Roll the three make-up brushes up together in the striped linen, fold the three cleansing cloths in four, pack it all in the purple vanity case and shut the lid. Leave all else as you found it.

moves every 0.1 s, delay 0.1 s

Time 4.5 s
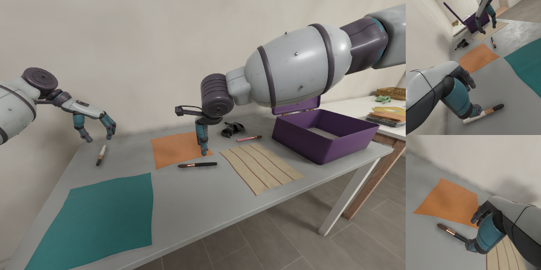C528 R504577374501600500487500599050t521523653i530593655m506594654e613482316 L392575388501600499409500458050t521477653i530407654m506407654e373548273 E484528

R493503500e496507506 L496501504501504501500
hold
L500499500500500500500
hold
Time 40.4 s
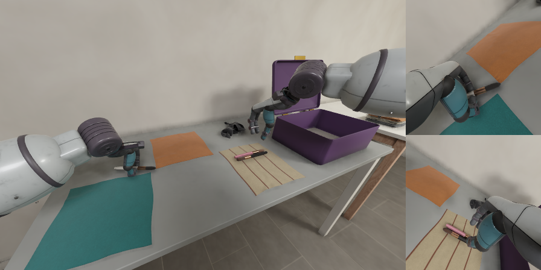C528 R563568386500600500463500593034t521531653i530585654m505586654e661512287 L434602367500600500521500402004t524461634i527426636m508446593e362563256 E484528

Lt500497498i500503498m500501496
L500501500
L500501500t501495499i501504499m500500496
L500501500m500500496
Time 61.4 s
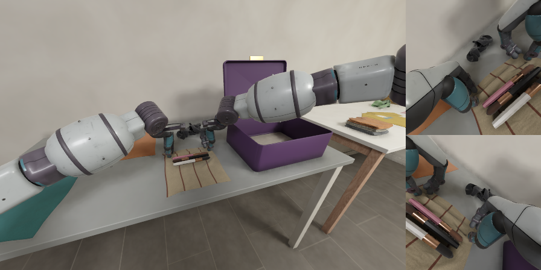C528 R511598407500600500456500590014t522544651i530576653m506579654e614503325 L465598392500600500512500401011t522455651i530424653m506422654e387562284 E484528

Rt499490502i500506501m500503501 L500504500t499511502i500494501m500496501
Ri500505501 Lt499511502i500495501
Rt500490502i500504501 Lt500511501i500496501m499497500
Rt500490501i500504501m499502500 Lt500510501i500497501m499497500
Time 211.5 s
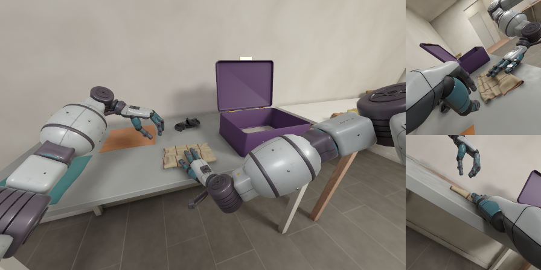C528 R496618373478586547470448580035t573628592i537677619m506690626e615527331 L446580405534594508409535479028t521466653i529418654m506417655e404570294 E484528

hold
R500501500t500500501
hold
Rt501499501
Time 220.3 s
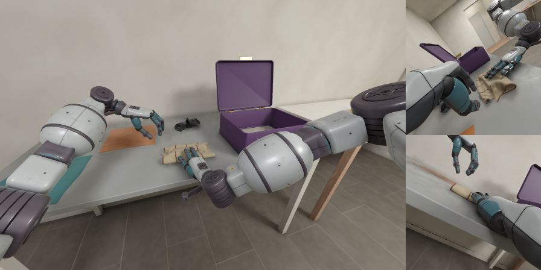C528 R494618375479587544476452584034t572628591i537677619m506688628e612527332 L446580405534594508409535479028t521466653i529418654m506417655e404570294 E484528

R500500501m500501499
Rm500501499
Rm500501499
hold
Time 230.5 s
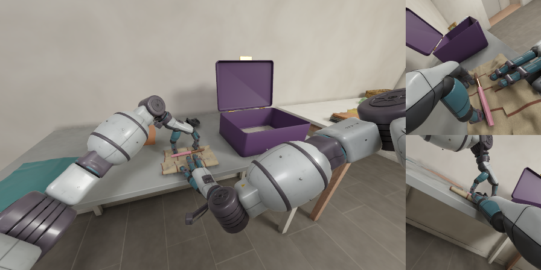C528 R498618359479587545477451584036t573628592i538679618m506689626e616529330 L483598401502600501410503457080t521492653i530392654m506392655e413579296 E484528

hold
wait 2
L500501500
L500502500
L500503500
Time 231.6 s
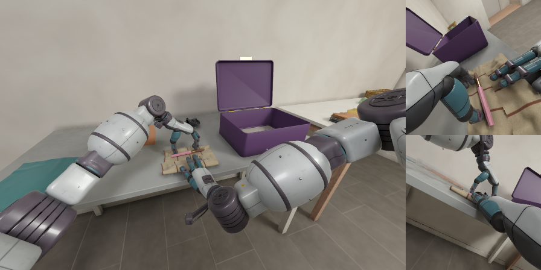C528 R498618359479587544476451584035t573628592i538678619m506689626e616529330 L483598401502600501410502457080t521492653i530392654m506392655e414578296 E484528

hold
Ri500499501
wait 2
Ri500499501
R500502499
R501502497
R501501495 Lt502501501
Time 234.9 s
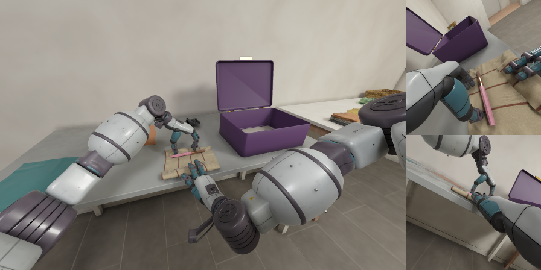C528 R501617349479587545477451584035t573628592i538677619m506690625e618532330 L483598401502600501410502457071t521490653i529399654m506398655e414578296 E484528

R500497501499500500500i499494507
R500496500i499495506m500499501
R501495499498500500500i500498503m501501499 L500503500500500499500
R503494496497499500500
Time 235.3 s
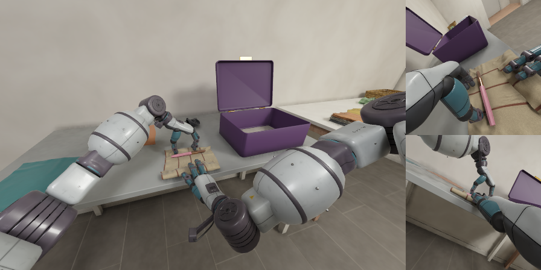C528 R501616349479587545477451584033t573628592i537674623m505688627e619531329 L483598401502600501410502457071t521490653i529399654m506398655e414578296 E484528

R506494493497499501500i500501500
R509495491498499501500i500501499
R510497489498499501500i500503496 L500504501
R508498491i500503496
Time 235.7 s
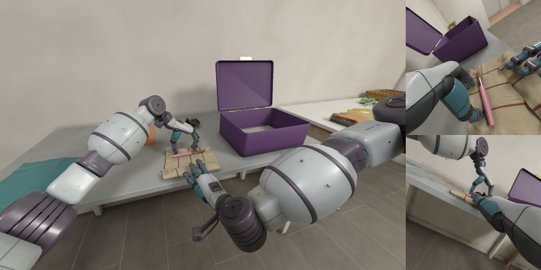C528 R504614346477588542476453585033t573628592i537674623m506689626e623529327 L483598401502600501410502457071t521490653i529399654m506398655e414578296 E484528

R505500494498500500500
L500503500
hold
L500504501
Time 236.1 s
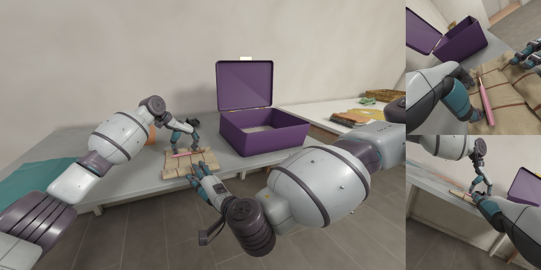C528 R506613343477589540476455586035t573628592i538677620m506689626e626529325 L483598401502600501410502457071t521490653i529399654m506398655e414578296 E484528

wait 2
L500503500
R500500500499500500500
R500499500 L500504500
hold
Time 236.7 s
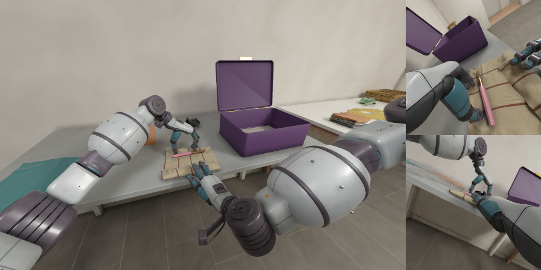C528 R506613343477589539476456586035t573628592i538677620m506689626e627529324 L483598401502600501410502457071t521490653i529399654m506398655e414578296 E484528

hold
L500503501
R500501501
R500502501 L500504501
hold
R500503500
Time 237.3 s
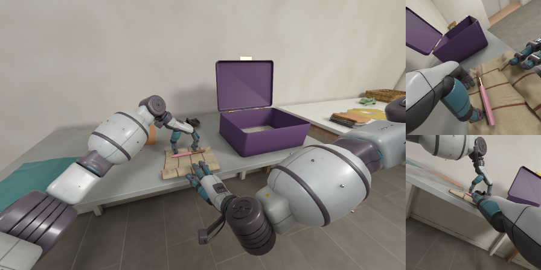C528 R506613343477589539476456587035t573628592i538677620m506689626e627529324 L483598401502600501410502457071t521490653i529399654m506398655e414578296 E484528

R500504500 L500503500
hold
R500503501 L500504500
R500503500
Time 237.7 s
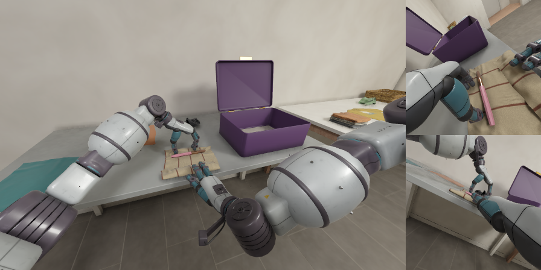C528 R506614343477589539476456587035t573628592i538677620m506689626e626529325 L483598401502600501410502457071t521490653i529399654m506398655e414578296 E484528

R500504500
L500503501
R500500501
hold
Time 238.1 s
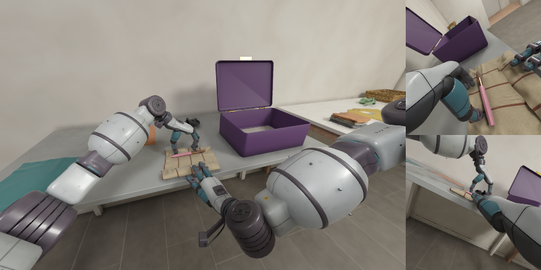C528 R506615343477589539476456586036t573628592i538677620m507691624e626530325 L483598401502600501410502457071t521490653i529399654m506398655e414578296 E484528

Rm499498502
hold
hold
Rm500498502
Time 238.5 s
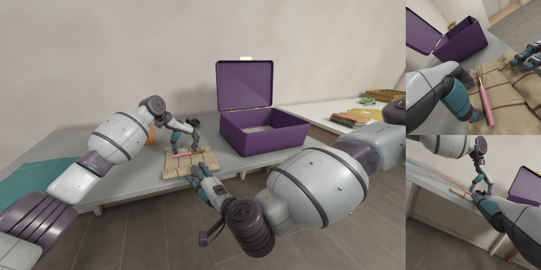C528 R506615343477589539476456586035t573628592i538677620m506690625e626530325 L483598401502600501410502457071t521490653i529399654m506398655e414578296 E484528

L500504501
R499501502 L500504502 B499500500
R499501504 L499504504 B497500500
R498501506 L498504506 B494500500
R498500508m500498503 L498504509 B491500500
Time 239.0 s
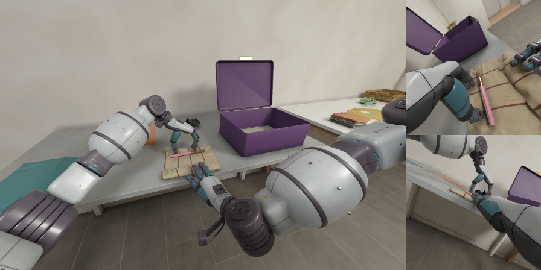C528 R506615343477589539476456586035t573628592i538677620m506690625e626530325 L483598402502600501410502457071t522490653i529399654m506398655e414578296 E484528

R497500510 L497504511 B489500500
R497501512 L496503512 B488500500
R496501514 L496503514 B486500500
R495501515 L496504515 B485500500
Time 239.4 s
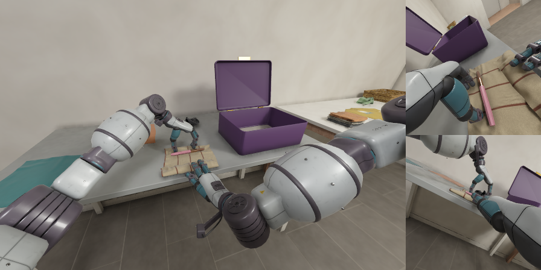C528 R505615347477589539476456586035t573628592i538677620m507690626e625529325 L482598406501600501410502457071t521490653i529399654m506398655e417576299 E484528

R495500514m499498502 L496504515 B485500500
R496501515 L495503516 B484500500
R496501515 L495503516 B484500500
R496501515 L496503515 B485500500
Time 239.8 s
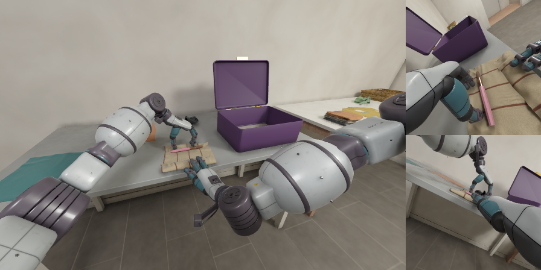C528 R503615353477589539476456586035t573628592i538677620m506690626e624528326 L480598412502600500410502457071t521490653i529399654m506398655e421572301 E484528

R496501513 L496504514 B486500500
R497501513 L496504513 B488500500
R498501511 L497504511 B489500500
R497501509m500498502 L497504509 B491500500
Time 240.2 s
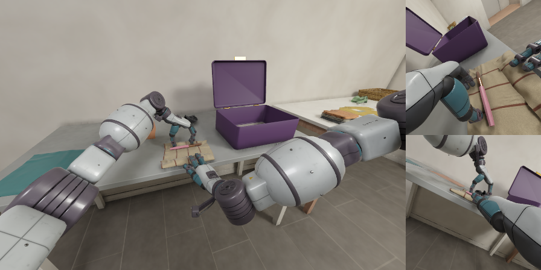C528 R501615359477589539476456586035t573628592i538677620m506690625e623527327 L478598418502600501410502457071t520490653i529399654m506398655e426568304 E484528

R498501507499500500500 L498504507 B493500500
R499501504 L498504505
R499501502 B499500500
hold
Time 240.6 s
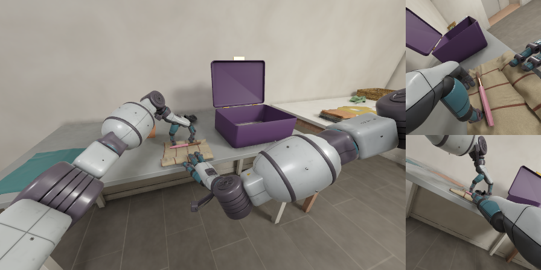C528 R500615362477589539476456586035t573628592i538677620m506689626e622527327 L477598420502600501410502457071t520490653i529399654m506398655e429565306 E484528

Rm500498503
Rm501498503
hold
hold
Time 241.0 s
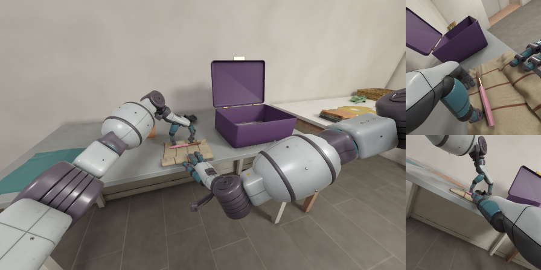C528 R500615362477589539476456587035t573628592i538677620m506690626e622527327 L477598420502600501410502457071t520490653i529399654m506398655e429565306 E484528

R500501501500500500500
Rm500498502
hold
hold
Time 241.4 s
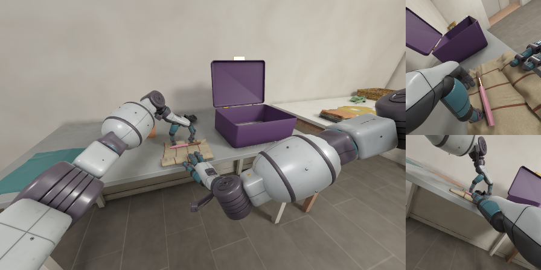C528 R500615362477589539476455586035t573628592i538677620m507689626e622527327 L477598420502600501410502457071t520490653i529399654m506398655e429565306 E484528

R500501499
R500501498
R501501497
R501501497
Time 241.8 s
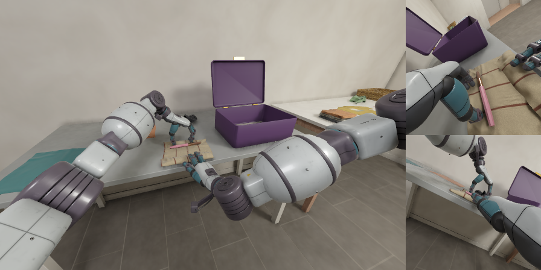C528 R500615361477589539476455586035t573628592i538677620m506689626e622527327 L477598420502600501410502457071t520490653i529399654m506398655e429565306 E484528

R501502497
R500502497m500499501
R500502497
R501501497
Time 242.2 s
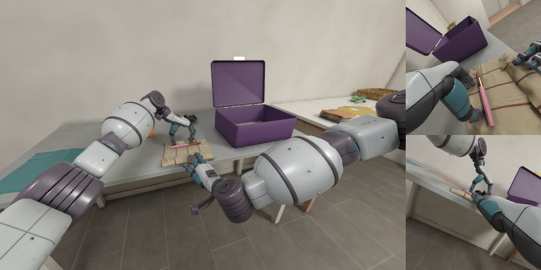C528 R501615360477589539476455586035t573628592i538677620m506689626e622527327 L477598420502600501410502457071t520490653i529399654m506398655e429565306 E484528

R501501497
R501501497
hold
R500501499
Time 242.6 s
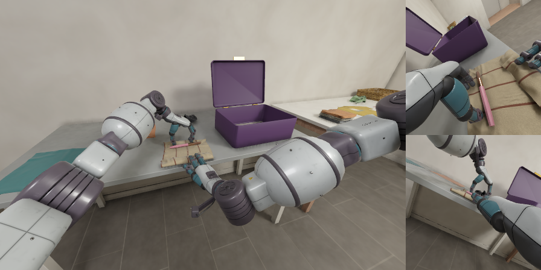C528 R501615358477589539476455586035t573628592i538677620m507690626e623527327 L477598420502600501410502457071t520490653i529399654m506398655e429565306 E484528

hold
hold
hold
hold
L500499501
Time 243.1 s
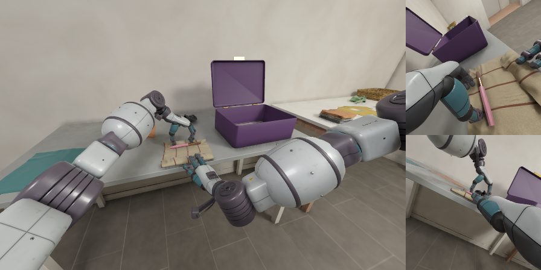C528 R501615358477589539476455586035t573628592i538677620m506690625e623528327 L477598420502600501410502457071t520490653i529399654m506398655e429565306 E484528

L500498501
L500499498
Rm499498502 L500500495i500497500m500497500
R500501500 L502500491t500504500i500493500m500494500
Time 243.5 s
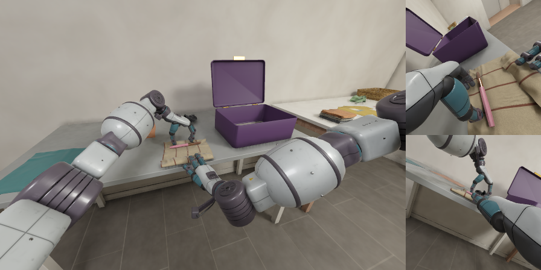C528 R501615358477589539476455586035t573628592i538677620m507690625e623527327 L478597420502600501410502457070t521489653i529399654m506398655e428565305 E484528

L504500488
Rm500498503 L504501487
L504501488
L504500489500501499500
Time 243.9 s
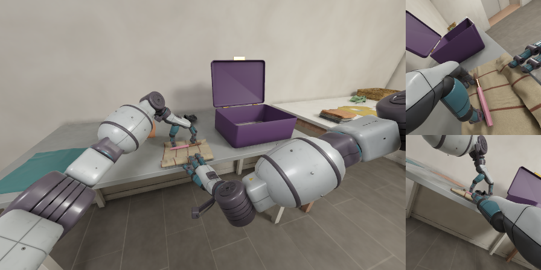C528 R501615358477589539476455586035t573628592i538677620m506690625e623528327 L479597415502600502410503457080t521492653i529392654m506392655e424570303 E484528

L504500489500502499500
L503501489499502500500
L503500490499502500500
L503500491500502500500
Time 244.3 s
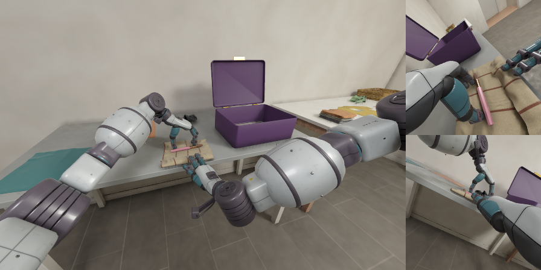C528 R501615358477589540476455586035t573628592i538677620m506690625e623528327 L481597410502600501409503459080t521492653i529392654m506392655e421573301 E484528

L502500492500502499500
L502501494
L502501495
hold
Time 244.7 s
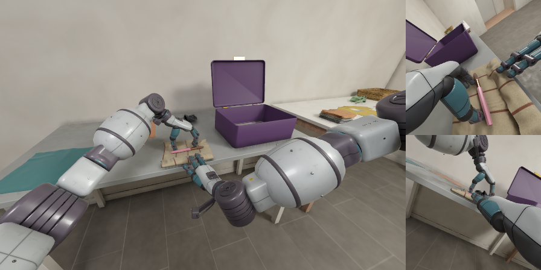C528 R501615358477589540476455586035t573628592i538677620m506690625e623528327 L482597407503600501408504461080t521492653i529392654m506392655e419576299 E484528

Rm499497503
hold
hold
hold
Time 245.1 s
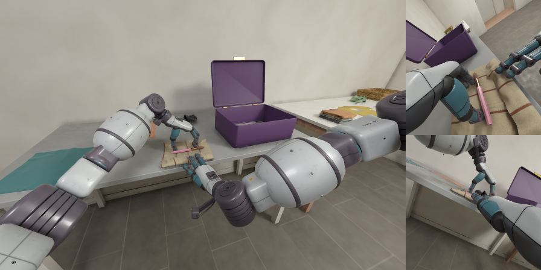C528 R501615358477589540476455586035t573628592i538677620m506690626e623528327 L482597407503600501408504461080t521492653i529392654m506392655e419576299 E484528

Rm500497503 L499498502t501496500i500504500m500504500
L499496504t501493500i500507500m500507500
L499495506500501500500t500490500i500510500m500510500
L499496507t500489500i500511500m500511500
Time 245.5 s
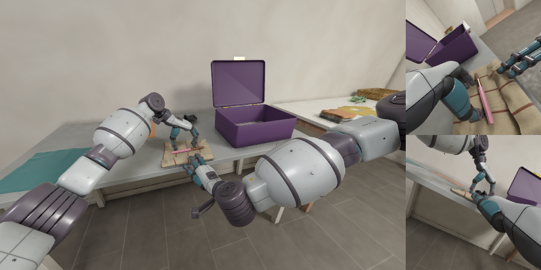C528 R501615358477589540476455586035t573628592i538677620m506689626e623528327 L482596408503600501408504461070t522488653i529397654m506397655e419575300 E484528

L500496508500502501500t500490500i500510500m500506500
L501497509500503501500t500493500i500505500m500505500
L503498510500504501500t500498500i500503500m500504500
L503499511500504501500t500502500i501500500m500501500
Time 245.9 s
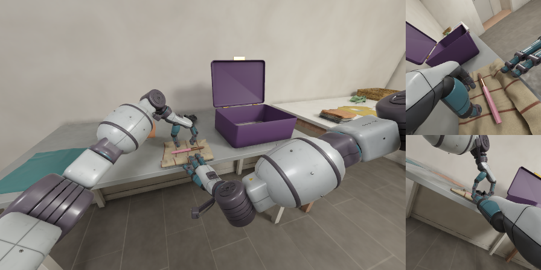C528 R501615358477589540476455586035t573628592i538677620m506689626e623528327 L481595411503600501407503464050t522477653i529407654m506406655e423571302 E484528

L504499511500504501500t500492498i500507499m500503499
L503499511500504501500t500499500i500501500m500501500
L503500511500503501500t500496500i500502500m500502500
Rm499497504 L503500511500502501500t500502501i500497501m500500501
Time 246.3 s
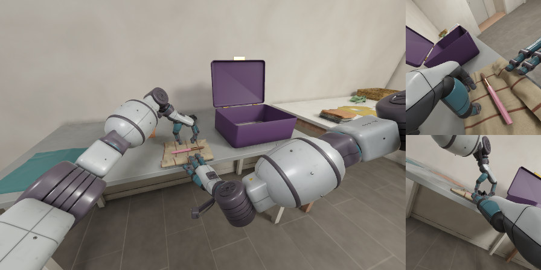C528 R501615358477589540476455586035t573628592i538677620m506689626e623528327 L483594416502600500405502470044t521474653i530411654m506409654e430565306 E484528

L502503508t500501500
L501504504501501500500
L500505502
L499505501500500500500m500500499
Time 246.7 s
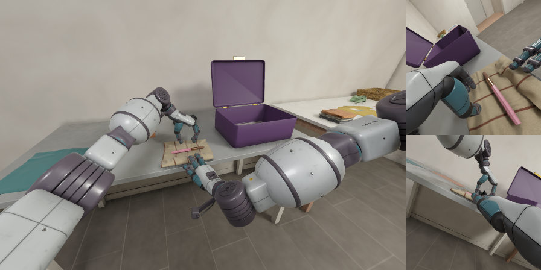C528 R501615358477589540476455586035t573628592i538677620m506690626e623528327 L484596418502600501404502472046t521475653i530409655m506409655e435561308 E484528

hold
L500501500
Rm500497503
hold
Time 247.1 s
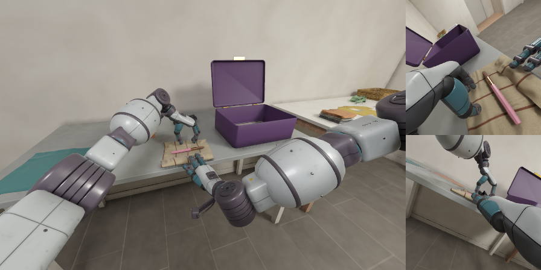C528 R501615358477589540476455586035t573628592i538677620m506690626e623528327 L484596418501600500404501472046t521475653i530409655m506409654e435561308 E484528

hold
hold
hold
L500501500
L500502500
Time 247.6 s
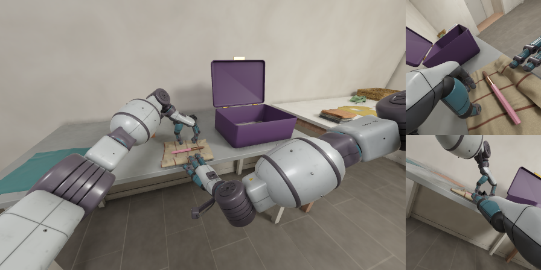C528 R501615358477589540476455586035t573628592i538677620m506690626e623528327 L483596418501600500404501472046t521475653i530409655m506409654e435561308 E484528

L500503500
L500503500
L500504500
L500504500
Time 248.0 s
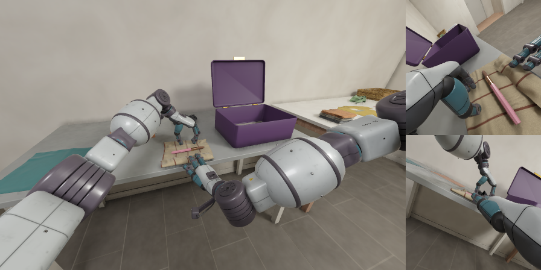C528 R501615358477589540476455586035t573628592i538677620m506690626e623528327 L484597418501600500404501472046t521475653i530409655m506409654e435562308 E484528

L500504500t500498500i500502499m500502500
L500504501t500496500i500504499m500501500
Lt501490499i500508499m500503500
Lt501485497i500510498m500504499
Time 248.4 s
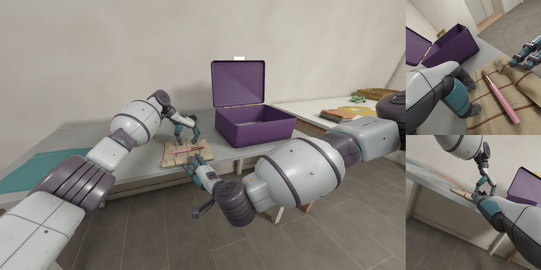C528 R501615358477589540476455586035t573628592i538677620m506689626e623528327 L483598419501600500404501472044t521475653i530411654m506410654e436562308 E484528

Lt502481496i500512498m500506499
Lt501485497i500509498m500506499
Lt500494500i500504500
L500503500t499502502i500500501
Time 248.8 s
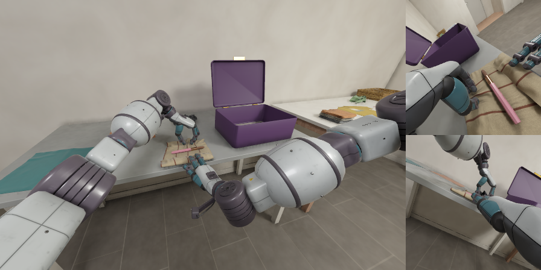C528 R501615358477589540476455586035t573628592i538677620m506689626e623528327 L484598419501600500404501472017t523457650i530423652m506416653e436562308 E484528

Rm500498503 Lt499506502i500498501m500501501
Lt499507502i500498501
L499504500
Lt499508502i500497501m500499501
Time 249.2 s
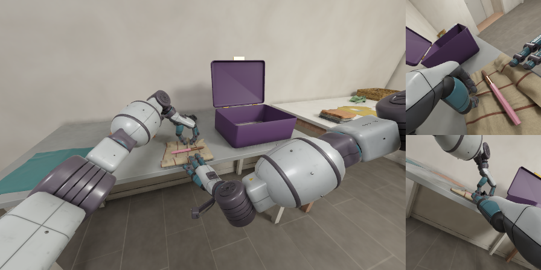C528 R501615358477589540476455586035t573628592i538677620m507690626e623528327 L484598419501600500404502472015t522456651i530424653m506418654e436563308 E484528

Lt499511502i500494501m500497500
Rm499497503 Lt499512502i500492501m500497500
Lt500512502i500493501m500497500
Lt500511502i500494501
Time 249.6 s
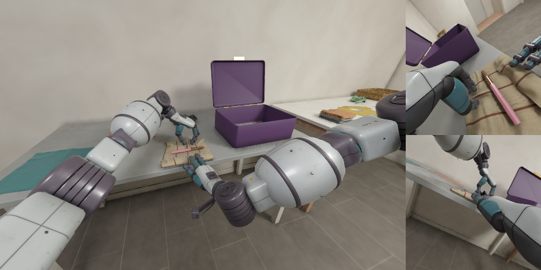C528 R501615358477589540476455586035t573628592i538677620m507690626e623528327 L484598419501600500404502472023t521461651i530419654m506416654e435563308 E484528

L499505501t500506502i500499501m500501501
Lt500500501i500501500m500501500
L499504501t500494500i500505499m500502500
Lt501491498i500507498m500503499
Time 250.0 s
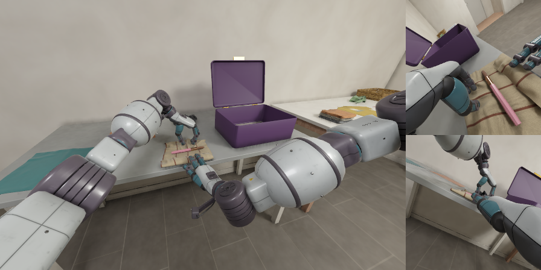C528 R501615358477589540476455586035t573628592i538677620m506689626e623528327 L484598419501600500404501472029t522465653i530415655m506416654e436562308 E484528

Lt501488497i500508498m500504499
Lt501488497i500507499m500504499
L500503500t501488496i500508498m500504498
Rm500498502 L500503500t501488497i500508498m500505499
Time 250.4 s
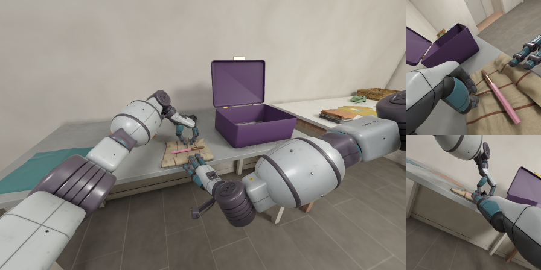C528 R501615358477589540476455586035t573628592i538677620m506690626e623528327 L484598419501600500404501472011t523453650i530424653m506420653e436562308 E484528

R500501500 Lt500493498
L499503500t500499500i500502500
Lt499502502i500501501m500500501
Lt499505502i500499501m500499501
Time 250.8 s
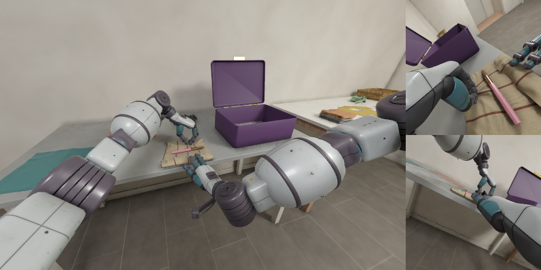C528 R501615358477589540476455586035t573628592i538677620m506690626e623528327 L484599419502600500404502472000t523447649i530428652m506424652e435563308 E484528

L500504501t499505502m500499501
Lt499505502i500498501m500500501
Lt500502501i500499501m500501501
Lt500498500i500501500m500502500
Lt500494498i500504499m500503499
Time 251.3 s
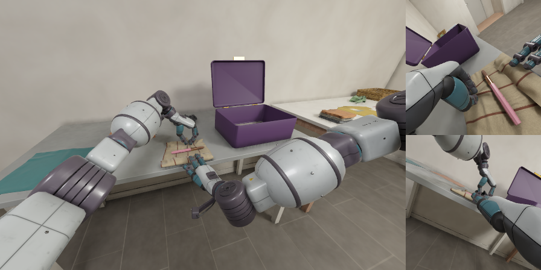C528 R501615358477589540476455586035t573628592i538677620m506690626e623528327 L484598419502600500404502472003t522450651i530428653m506424653e436563308 E484528

Lt501489497i500507498m500504499
Lt501487495i500509497m500505498
Lt502485494i500511496m500505498
Lt502484494i500512496
